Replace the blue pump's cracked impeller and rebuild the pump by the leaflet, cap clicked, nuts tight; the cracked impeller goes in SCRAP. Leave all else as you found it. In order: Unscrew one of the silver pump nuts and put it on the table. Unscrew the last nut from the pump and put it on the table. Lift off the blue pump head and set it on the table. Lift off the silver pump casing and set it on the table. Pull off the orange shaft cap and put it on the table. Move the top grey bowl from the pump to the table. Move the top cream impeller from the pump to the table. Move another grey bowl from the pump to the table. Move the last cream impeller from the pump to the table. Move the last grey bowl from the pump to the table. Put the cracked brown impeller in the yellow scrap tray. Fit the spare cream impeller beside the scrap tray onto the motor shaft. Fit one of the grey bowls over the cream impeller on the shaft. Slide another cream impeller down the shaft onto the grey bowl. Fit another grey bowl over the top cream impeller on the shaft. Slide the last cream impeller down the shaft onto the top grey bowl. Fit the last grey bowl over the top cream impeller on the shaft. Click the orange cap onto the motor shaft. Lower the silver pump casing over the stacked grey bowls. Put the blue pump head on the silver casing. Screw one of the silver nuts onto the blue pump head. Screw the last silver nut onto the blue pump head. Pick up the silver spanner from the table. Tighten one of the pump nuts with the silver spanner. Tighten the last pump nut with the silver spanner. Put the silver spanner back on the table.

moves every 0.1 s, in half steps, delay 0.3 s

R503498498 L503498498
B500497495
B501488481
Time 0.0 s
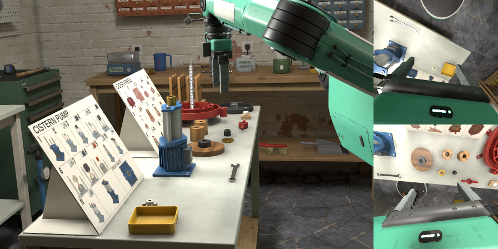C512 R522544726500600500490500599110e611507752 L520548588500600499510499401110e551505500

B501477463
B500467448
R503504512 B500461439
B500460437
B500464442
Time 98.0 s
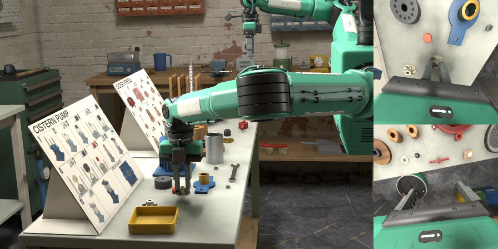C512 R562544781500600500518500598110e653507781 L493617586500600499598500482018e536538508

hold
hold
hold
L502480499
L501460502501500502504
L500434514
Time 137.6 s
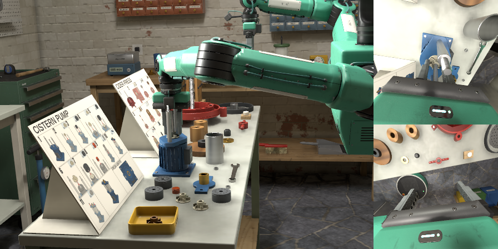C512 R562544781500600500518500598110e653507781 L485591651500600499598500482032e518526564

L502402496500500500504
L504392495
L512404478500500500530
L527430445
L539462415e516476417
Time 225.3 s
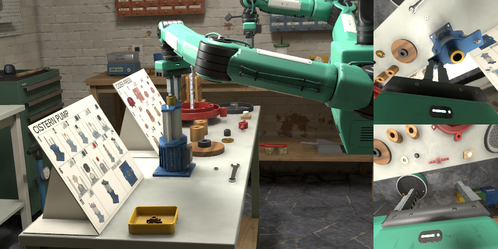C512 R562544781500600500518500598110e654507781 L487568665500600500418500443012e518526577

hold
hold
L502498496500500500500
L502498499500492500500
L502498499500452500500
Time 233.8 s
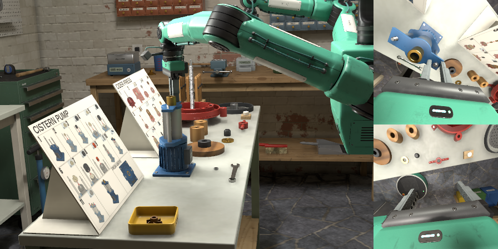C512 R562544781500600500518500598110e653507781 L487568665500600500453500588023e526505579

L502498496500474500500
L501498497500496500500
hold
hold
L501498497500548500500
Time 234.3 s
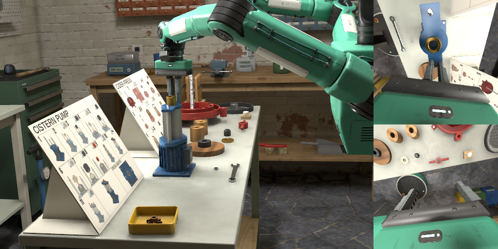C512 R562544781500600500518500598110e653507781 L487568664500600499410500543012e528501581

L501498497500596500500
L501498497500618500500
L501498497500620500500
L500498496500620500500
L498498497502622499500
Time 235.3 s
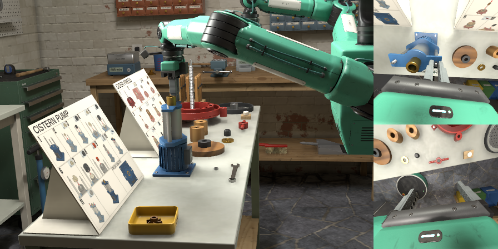C512 R562544781500600500518500598110e653507781 L487568664500600499549501587012e523512578

L499498498502618499500
L499498498502620499500e494518501
L499498498503620501500
L501498497501620502500
L501498497500622500500
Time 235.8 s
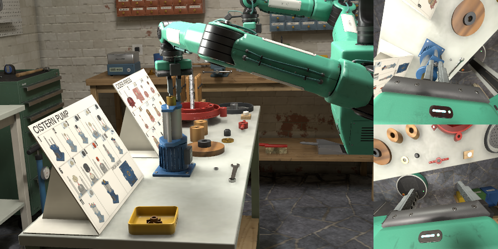C512 R562544781500600500518500598110e653507781 L487568664500600499600500497012e520517577

L501498497500620500500
L501498497500620500500
L501498497500620500500
L501498497500620500500
L502498496500618500500e497512507
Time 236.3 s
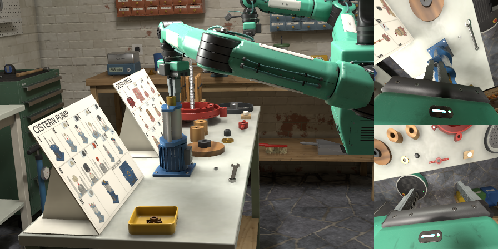C512 R562544781500600500518500598110e653507781 L487568665499600499543500410012e519522577

L502498496500620500500
L501498494500620500500
L501498494500612500511
L501498494500572500500
L501498494500526500500
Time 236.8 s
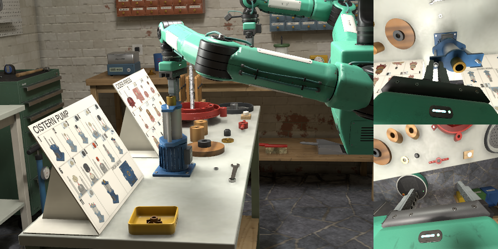C512 R562544781500600500518500598110e653507781 L487568665499600500440500420012e518526577

hold
L502500499498492501500
L502500499498452501500
L503498498500408500500e503486505
L503496498502384499500
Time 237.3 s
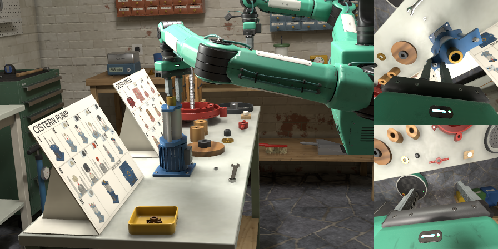C512 R562544781500600500518500598110e653507781 L487568664499600500419499442023e518527577

L502496496500382500500
L502498496500382500500
L502500499501380502500
L502498499501378502500
L501496497500380500500e507480507
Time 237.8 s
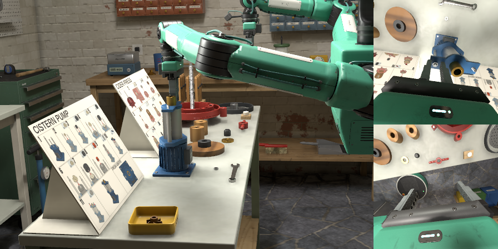C512 R562544781500600500518500598110e654507781 L487568664500600499502499400023e518523577

L502496496500380500500
L503498498501382502500
L503498498501380502500
L501498497502380499500
L502498499503380501500
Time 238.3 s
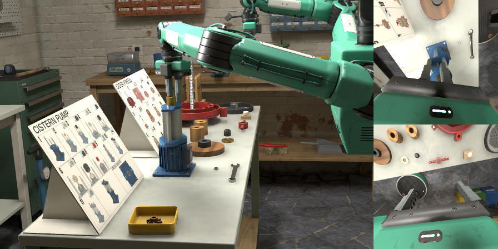C512 R562544781500600500518500598110e654507781 L487568665499600499590500456023e520519577

L502498499501380502500
L503498498500380500500e510476508
L502498496500380500500
L502496496500382500500
L503498498500380500500
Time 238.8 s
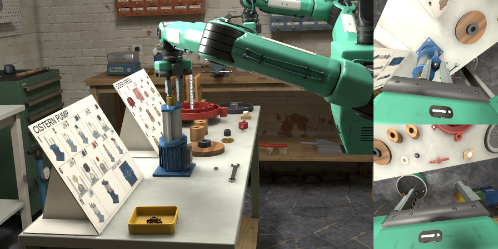C512 R562544781500600500518500598110e653507781 L487568665500600500580501560023e522514577

L502498499500380500500
L502498499500382500500
L502498499501382502500e515474512
L502498496501380502500
L502498496500380500500
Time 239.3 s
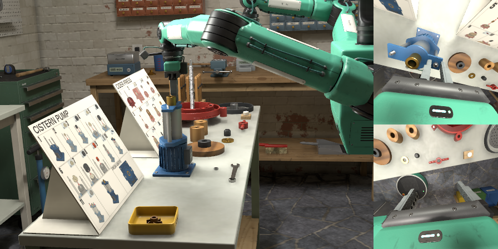C512 R562544781500600500518500598110e653507781 L487568665500600499485501599023e524509579

L503498498500388500477
L502498499500428500500
hold
hold
L501498497500508500500
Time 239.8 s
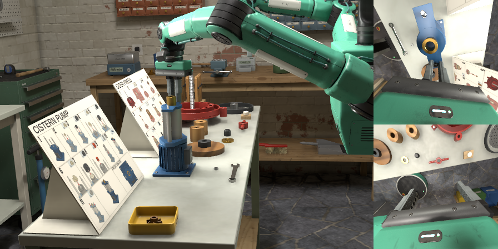C512 R562544781500600500518500598110e653507781 L487568664499600499410500544013e528502581

L501498497500548500500
L501498497500594500500
L501498497502616499500
L501498497502620499500
L501498497500622500500e489524497
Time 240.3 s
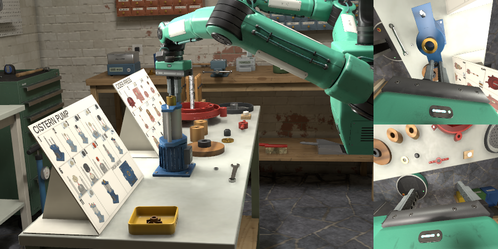C512 R562544781500600500518500598110e653507781 L487568664500600499429501571012e526504580

L501498497501622502500
L499498498501622502500
L499498498500622500500
L499498498502620499500
L499498498502620499500
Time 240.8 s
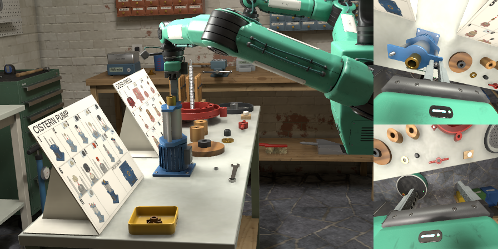C512 R562544781500600500518500598110e653507781 L487568664499600499531501595012e523511578

L499498498500620500500
L499498498501620502500e494518501
L499498498502620499500
L501498497502620499500
L501498497500620500500
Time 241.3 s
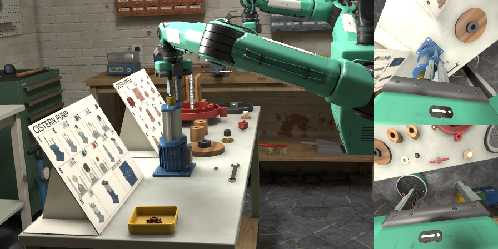C512 R562544781500600500518500598110e653507781 L487568664500600499599501516012e521517577

L501498497500622500500
L501498497500620500500
L501498497502620499500e497512502
L501498497502622499500
L501498497500622500500
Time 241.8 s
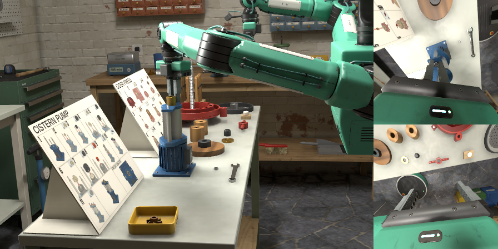C512 R562544781500600500518500598110e653507781 L487568665499600499559499420012e519522577

L501498497500620500500
L501498494500612500500
L501498494500572500500
hold
L501498494
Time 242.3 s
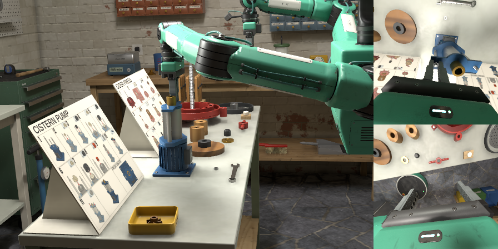C512 R562544781500600500518500598110e653507781 L487568665500600500458500409012e518525577

hold
L501498494498502501512
hold
hold
hold
L502496499
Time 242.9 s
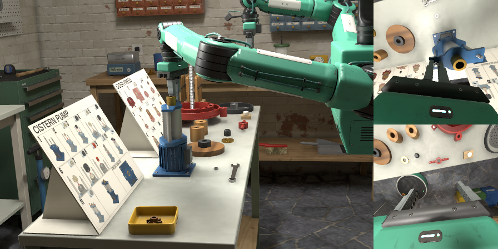C512 R562544781500600500518500598110e653507781 L487568665500600499447499416023e518526577

L502480499
L505460497
L515442490501494502500
L528438485500488500500
L552464474502478499500
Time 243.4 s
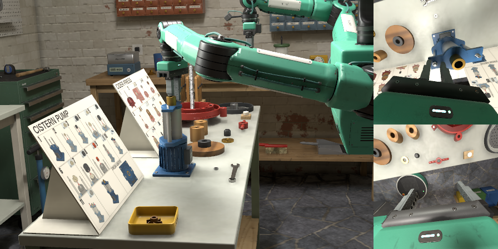C512 R562544781500600500518500598110e653507781 L487566664500600499446499416024e518524577

L570506465500468500500e500492451
L574548463500466500500
L567572468500470500500
L557590474502474499500
L547598477500478500500
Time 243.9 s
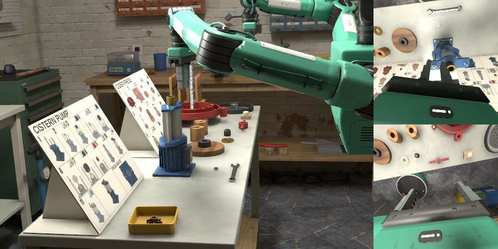C512 R562544781500600500518500598110e653507781 L499559659499600499463499407024e519520568

L541602479499482498500
L538604481499484498500e492544486
L531606485502486499500e493544488
L525604487502488499500e492550495
L521598489500492500500
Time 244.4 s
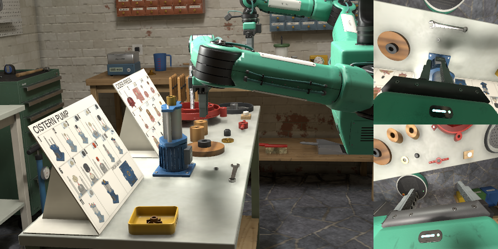C512 R562544781500600500518500598110e653507781 L512584654499600499483499401024e517531560

L518590491500494500500
L515568493500494500500
L510544494
L504518495501498502500
L502506496
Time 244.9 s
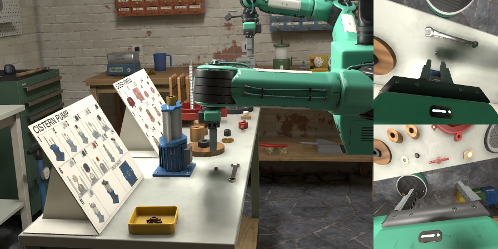C512 R562544781500600500518500598110e653507781 L518610651500600499492499400024e515543559

hold
hold
L502508499
L502520499
L502528499
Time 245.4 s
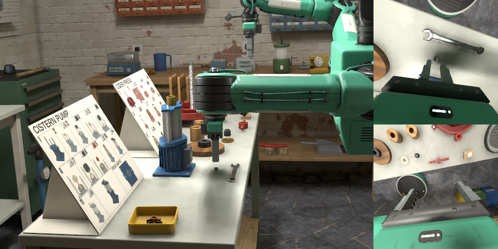C512 R562544781500600500518500598110e653507781 L518615651499600499493499400024e515544559

L501528497502502499500
L501524497
L501516497500500500500
L502508499
hold
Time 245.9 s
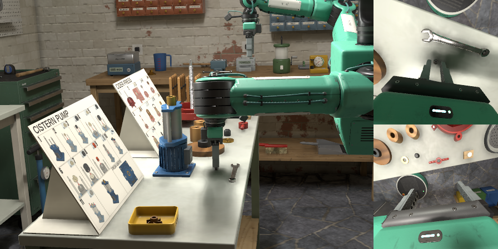C512 R562544781500600500518500598110e653507781 L518621651500600500492500400024e515548559

hold
L502496496500500500476
hold
hold
hold
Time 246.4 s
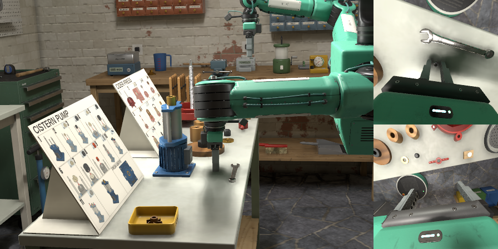C512 R562544781500600500518500598110e653507781 L518622651500600499493499400024e515549559

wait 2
L502480499
L501458497500498500500
L498430497500488500500
L495410496500476500500
L491394494500466500500e506438491
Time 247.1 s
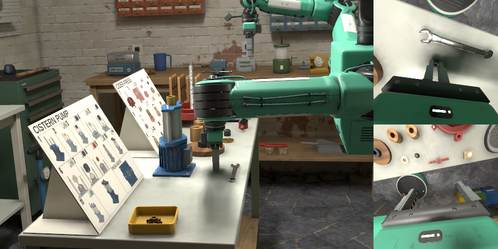C512 R562544781500600500518500598110e653507781 L518620651500600499493499400012e515546559

L489388493500456500500
L486386492500444500500
L483390492500434500500
L478402490500416500500
L474420488500402500500e515446493
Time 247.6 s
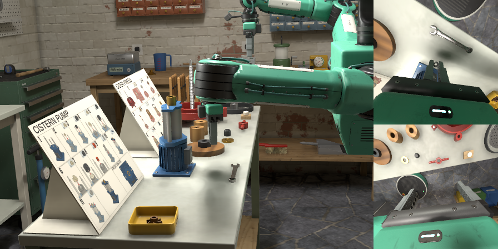C512 R562544781500600500518500598110e653507781 L516595650500600499522499402012e517532557

L473436486500396500500e515452493
L471448488501394502500e513460494
L471456488501394502500e512464497
L471458488501392502500e513462499
L473460486500392500500e513466499
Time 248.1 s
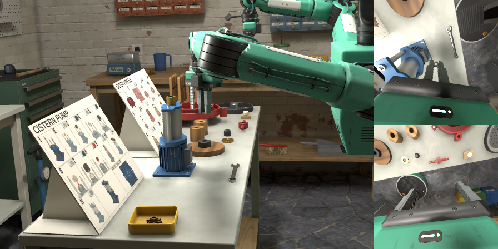C512 R562544781500600500518500598110e653507781 L509573647500600499587499450012e521518555

L471458488500392500500e514466500
L471458488501394502500e515464502
L471462488501394502500e517464504
L473468486500392500500
L473476486500392500500
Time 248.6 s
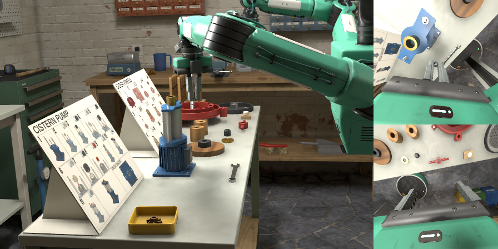C512 R562544781500600500518500598110e653507781 L501562645500600499589500545012e525508554

L471484488500392500500
L471494488500394500500
L471496488500392500500e512476511
L472496489501392502500
L474494488501392502500
